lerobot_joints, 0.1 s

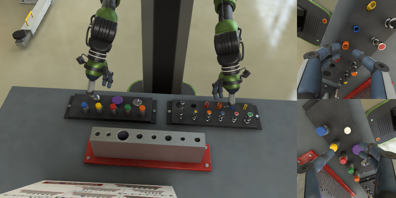R joints -4 -14 106 -21 -58 -147, 436 -231 106, 0 0 -100, -91 41 0, 55, tips 0 -36 146, 12 35 147, -12 35 147. L joints -4 -14 100 -21 -55 -143, 421 225 66, -5 -3 -100, 90 43 -5, 26, tips 0 22 146, 12 -21 147, -12 -21 147. Torso joints 762. Base. Camera 1093 -9 861, -64 -4 -77, -7 100 0
{"right_j1.pos": -3.6, "right_j2.pos": -13.8, "right_j3.pos": 106.4, "right_j4.pos": -20.7, "right_j5.pos": -57.6, "right_j6.pos": -146.6, "right_grip.pos": 43, "right_thumb_x.pos": 0.0, "right_thumb_y.pos": -36.4, "right_thumb_z.pos": 145.6, "right_index_x.pos": 11.5, "right_index_y.pos": 35.3, "right_index_z.pos": 146.8, "right_middle_x.pos": -11.5, "right_middle_y.pos": 35.3, "right_middle_z.pos": 146.8, "left_j1.pos": -4.0, "left_j2.pos": -13.6, "left_j3.pos": 100.3, "left_j4.pos": -20.8, "left_j5.pos": -55.2, "left_j6.pos": -143.5, "left_grip.pos": 20, "left_thumb_x.pos": 0.0, "left_thumb_y.pos": 21.8, "left_thumb_z.pos": 145.6, "left_index_x.pos": 11.5, "left_index_y.pos": -21.1, "left_index_z.pos": 147.1, "left_middle_x.pos": -11.5, "left_middle_y.pos": -20.8, "left_middle_z.pos": 146.8, "t1.pos": 762.0, "forward.pos": 0.0, "left.pos": 0.0, "turn_left.pos": 0.0}

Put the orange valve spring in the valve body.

{"right_j1.pos": -3.6, "right_j2.pos": -13.8, "right_j3.pos": 106.4, "right_j4.pos": -20.7, "right_j5.pos": -57.6, "right_j6.pos": -146.6, "right_grip.pos": 44, "right_thumb_x.pos": 0.0, "right_thumb_y.pos": -36.6, "right_thumb_z.pos": 145.6, "right_index_x.pos": 11.5, "right_index_y.pos": 35.7, "right_index_z.pos": 146.8, "right_middle_x.pos": -11.5, "right_middle_y.pos": 35.7, "right_middle_z.pos": 146.8, "left_j1.pos": -3.9, "left_j2.pos": -13.8, "left_j3.pos": 98.3, "left_j4.pos": -21.9, "left_j5.pos": -53.3, "left_j6.pos": -142.1, "left_grip.pos": 20, "left_thumb_x.pos": 0.0, "left_thumb_y.pos": 22.5, "left_thumb_z.pos": 145.5, "left_index_x.pos": 11.5, "left_index_y.pos": -21.4, "left_index_z.pos": 147.1, "left_middle_x.pos": -11.5, "left_middle_y.pos": -21.2, "left_middle_z.pos": 146.9, "t1.pos": 762.0, "forward.pos": 0.1, "left.pos": 0.0, "turn_left.pos": 0.0}
